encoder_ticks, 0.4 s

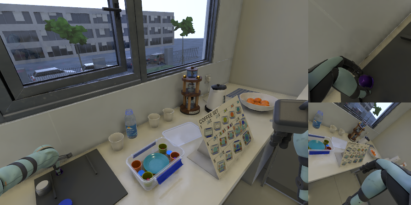R joints 150 66 -94 126 133 -94 117, 363 -78 1212, 0 -1 -100, 100 0 0, 81, tips 13 -10 103, 18 89 104, 3 90 105. L joints 26 74 -34 54 65 -53 78, 440 722 782, 0 0 -100, -43 -90 0, 35, tips 12 -15 105, 17 -63 105, 3 -64 106. Torso joints 236. Base. Camera 153 38 1393, 83 36 -43, 38 -92 -5
3758,2800,982,3482,3559,978,3378,81,13,-10,103,18,89,104,3,90,105,2343,2889,1662,2662,2793,1442,2936,35,12,-15,105,17,-63,105,3,-64,106,236,0,0,2048

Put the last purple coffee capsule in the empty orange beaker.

3758,2800,982,3482,3559,978,3378,81,13,-10,103,18,89,104,3,90,105,2343,2889,1662,2662,2793,1441,2937,19,13,-24,105,17,-55,105,3,-54,106,236,0,0,2048
